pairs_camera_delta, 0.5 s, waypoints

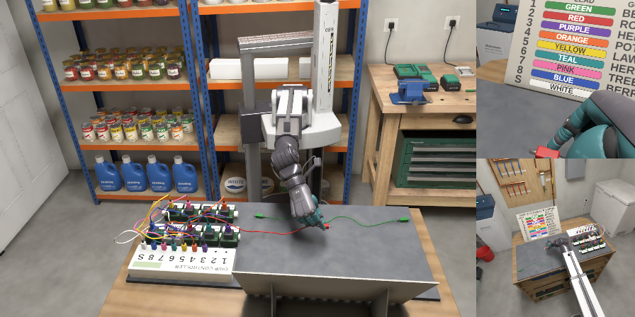R 257 200 1212, 59 73 36, -17 54 -82, 0, tips 16 39 122, 17 62 122, 7 32 72, -8 28 66, -17 31 57. Base. Camera 925, -7 -84 -54

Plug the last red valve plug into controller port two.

position x=-48 y=-109 z=-46 rotation rx=+2.6 ry=-6.0 rz=+9.9 grip=+1 thumb thumb_x=+5 thumb_y=+34 thumb_z=-20 index index_x=+6 index_y=-35 index_z=-16 middle middle_x=+0 middle_y=+0 middle_z=-1 ring ring_x=+0 ring_y=+0 ring_z=-2 little little_x=+0 little_y=+0 little_z=+1 | base forward=+0 left=+0 turn_left=+0.0
